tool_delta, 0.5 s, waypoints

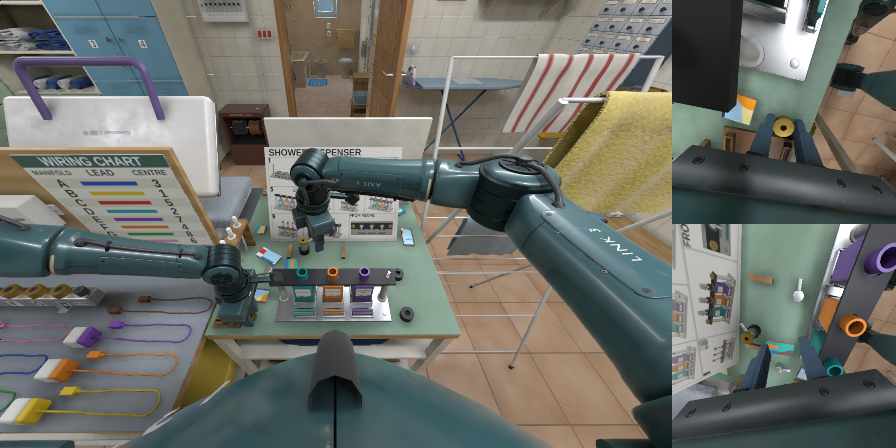R -51 416 380, -3 99 10, 41 10 -91, 39. L -211 548 247, -1 100 -1, 0 -1 -100, 27. Base. Head 0 44. Camera 565, 0 69 72, 100 0 0

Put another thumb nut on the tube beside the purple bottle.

R492424543510503462500 L500500500500500500489 B500500500
